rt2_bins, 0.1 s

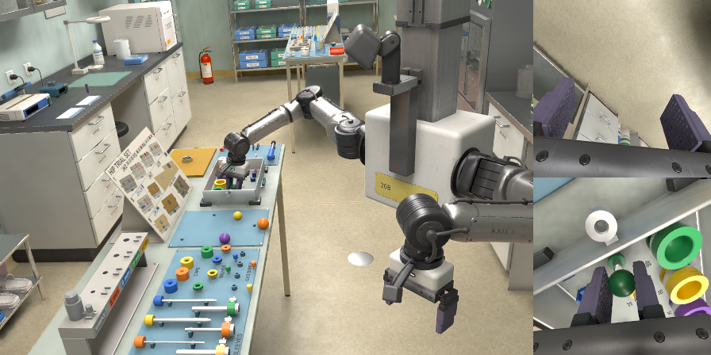R 206 -677 49, 9 -15 -98, 50 -85 18, 26. L 525 358 264, 0 0 -100, 0 -100 0, 94. Base. Camera 1147 779 864, -55 -73 -42, -77 63 -8

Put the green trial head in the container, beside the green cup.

0 128 128 124 128 128 128 211 128 128 128 128 128 128 0 128 128 128
